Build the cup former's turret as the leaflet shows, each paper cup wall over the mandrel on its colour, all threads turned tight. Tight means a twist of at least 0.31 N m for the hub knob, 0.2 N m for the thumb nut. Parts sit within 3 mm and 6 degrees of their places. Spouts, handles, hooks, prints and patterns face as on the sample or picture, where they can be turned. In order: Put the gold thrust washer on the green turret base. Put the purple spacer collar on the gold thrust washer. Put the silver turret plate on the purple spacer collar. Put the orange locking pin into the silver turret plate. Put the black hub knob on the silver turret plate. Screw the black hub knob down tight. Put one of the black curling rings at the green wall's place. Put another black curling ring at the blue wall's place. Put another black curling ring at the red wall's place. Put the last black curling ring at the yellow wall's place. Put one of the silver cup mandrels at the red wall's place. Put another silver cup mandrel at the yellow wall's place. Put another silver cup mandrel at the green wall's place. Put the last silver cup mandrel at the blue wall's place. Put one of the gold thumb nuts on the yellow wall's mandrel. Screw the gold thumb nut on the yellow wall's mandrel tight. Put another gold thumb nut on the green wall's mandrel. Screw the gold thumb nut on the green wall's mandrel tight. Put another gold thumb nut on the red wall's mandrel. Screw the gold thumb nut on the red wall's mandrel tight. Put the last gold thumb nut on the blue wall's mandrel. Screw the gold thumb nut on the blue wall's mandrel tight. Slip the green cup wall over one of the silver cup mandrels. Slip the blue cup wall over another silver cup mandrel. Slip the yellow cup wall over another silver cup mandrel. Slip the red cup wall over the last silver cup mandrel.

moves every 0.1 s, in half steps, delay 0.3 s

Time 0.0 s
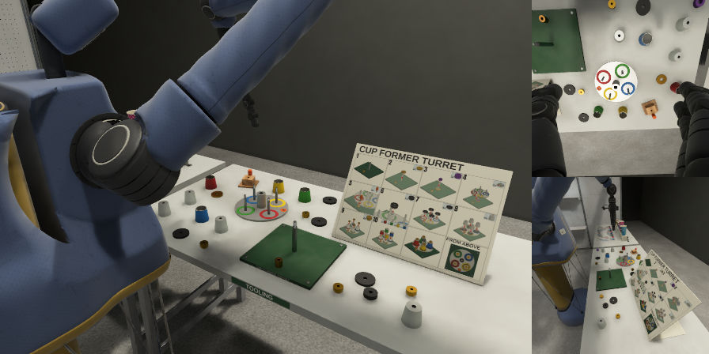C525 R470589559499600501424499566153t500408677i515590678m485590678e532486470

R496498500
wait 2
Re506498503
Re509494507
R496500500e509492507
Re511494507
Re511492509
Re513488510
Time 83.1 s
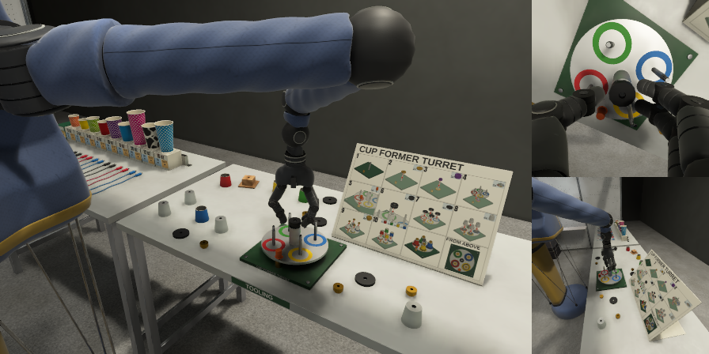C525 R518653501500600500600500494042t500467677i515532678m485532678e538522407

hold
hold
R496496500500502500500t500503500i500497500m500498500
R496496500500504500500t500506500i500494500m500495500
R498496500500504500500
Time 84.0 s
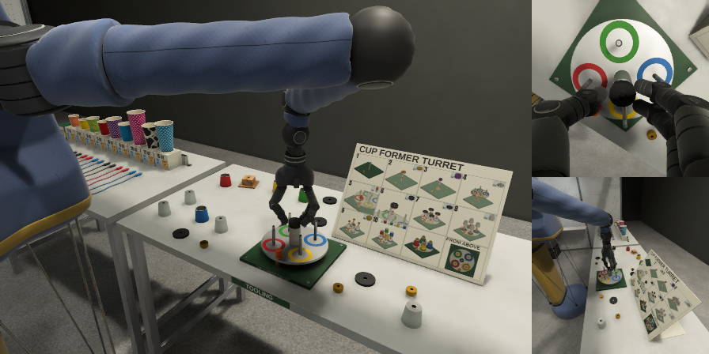C525 R517653501500600500600500504033t500472677i515527678m485528678e538522407

R498498502500582500500t500506498i500494498m500497499
R498498502500594500500t500511496i500491497m500494498
R498498502500598498500t500514495i500489496m500491497e500512498
R500498502500598498500i500489497
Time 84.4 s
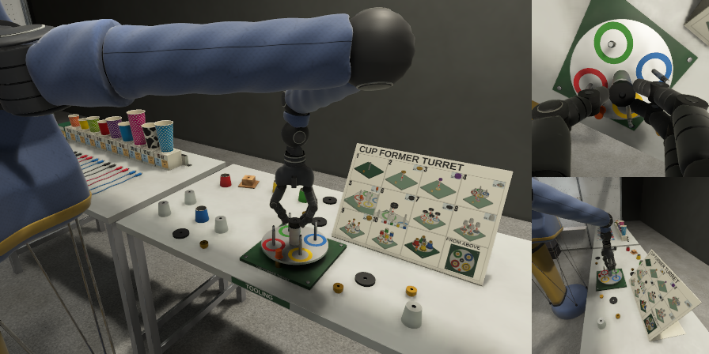C525 R517653501500600500598500482030t500474677i515526679m485525678e538522407

R500496502500598500500e501506494
R500496500500598500500
R500496500500598498500
R500496500500598498500
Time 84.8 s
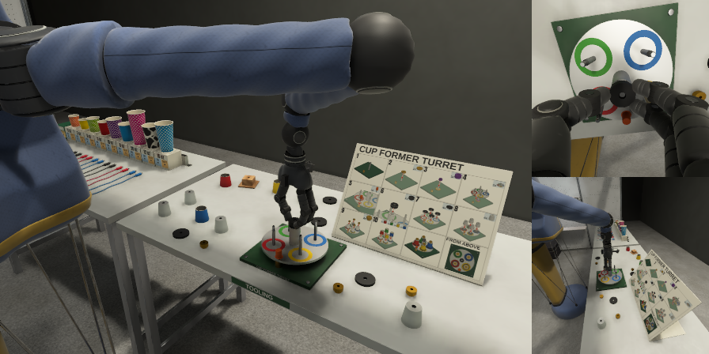C525 R518653502500600500563499422027t500475676i515525678m485524678e538524407

R500496498500598498500
R500496498500598500500e499504496
R500496498500598500500
R500496498500598498500
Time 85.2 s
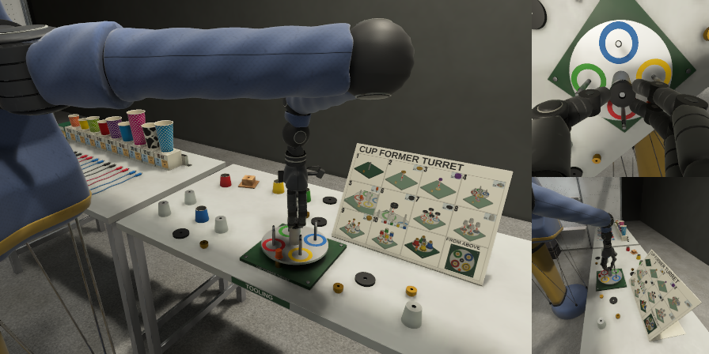C525 R518653502500600500496500400027t500475676i515525678m485524678e538526406

R498496498500598498500e501508492
R498496498500598500500
R499498496500596500500
R499498496500598498500e501508492
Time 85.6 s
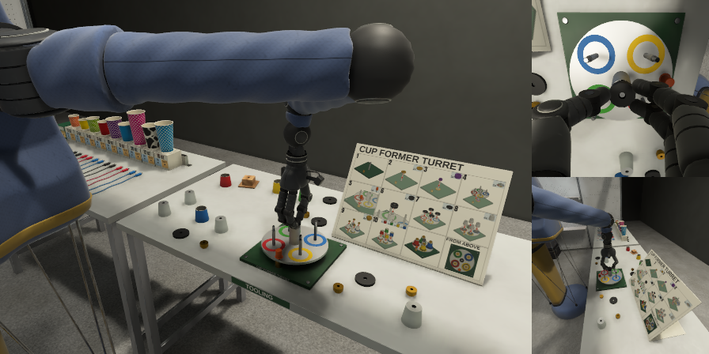C525 R519653502500600500431500428027t500475676i515525678m485524678e538528405

R497496496500598498500
R497496496500596500500
R497498496500598500500e501508494
R496496498500598500500
